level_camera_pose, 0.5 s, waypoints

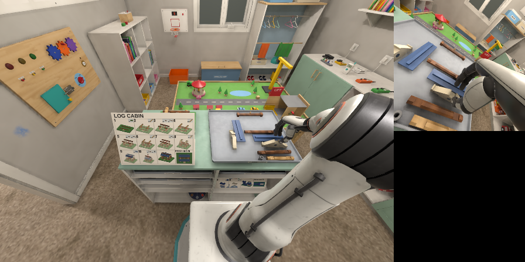R 486 595 487, -1 100 1, 7 -1 100, 33, tips 21 39 176, 33 94 178, 9 93 178, -14 57 94, -31 55 84. Base. Head 0 48. Camera 692, 0 74 67, 100 0 0
R622649372499600501507499600033t500500500i500500500m500500500r500500500l500500500 B500500500 E500500

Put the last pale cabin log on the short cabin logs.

R621661372500600501507499600033m500499500 E499500
